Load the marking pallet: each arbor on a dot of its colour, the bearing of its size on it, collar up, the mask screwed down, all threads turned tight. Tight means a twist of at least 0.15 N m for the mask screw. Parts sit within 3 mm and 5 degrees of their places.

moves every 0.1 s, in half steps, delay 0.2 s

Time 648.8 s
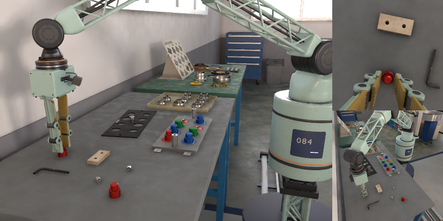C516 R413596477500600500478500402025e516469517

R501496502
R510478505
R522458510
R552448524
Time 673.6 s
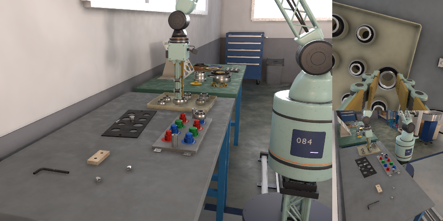C516 R512587610500600500478500402039e571401593

R495482396
R497488392
R495490390
R497492392
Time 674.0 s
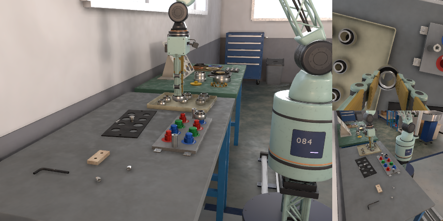C516 R511579592500600502478502403039e576397581

R497494392
R497496392
R495498390
R495500390
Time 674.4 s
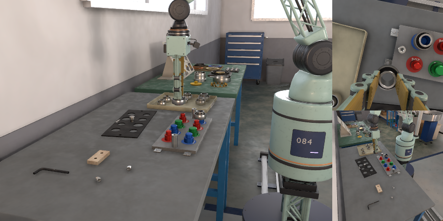C516 R510578570500600502478502403039e577396569

R495502393
R495506399
R497512420
R500520448
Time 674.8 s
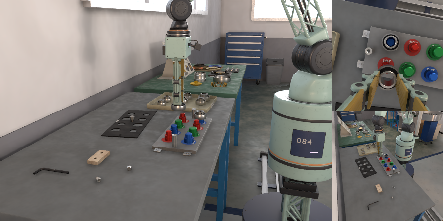C516 R510578547500600502478502403039e577397557

R499520474
hold
hold
hold
